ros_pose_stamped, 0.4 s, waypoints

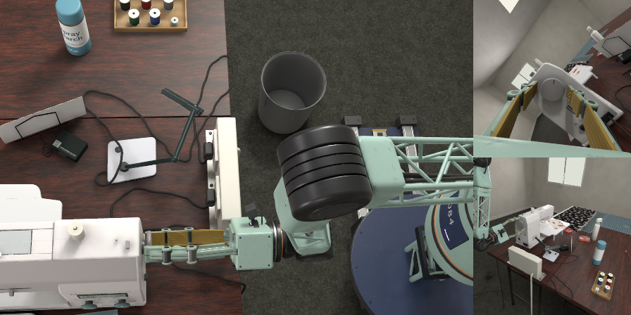R 870 69 226, 100 0 0, 0 -53 -85, 82. Camera 843 383 1566, -11 -35 -93, -99 7 9
pose: {position: {x: 0.8698, y: 0.0693, z: 0.2257}, orientation: {x: -0.618, y: 0.341, z: -0.621, w: 0.341}}
gripper: {position: 0.0822}

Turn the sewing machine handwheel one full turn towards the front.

pose: {position: {x: 0.8697, y: 0.0693, z: 0.2258}, orientation: {x: -0.573, y: 0.414, z: -0.574, w: 0.413}}
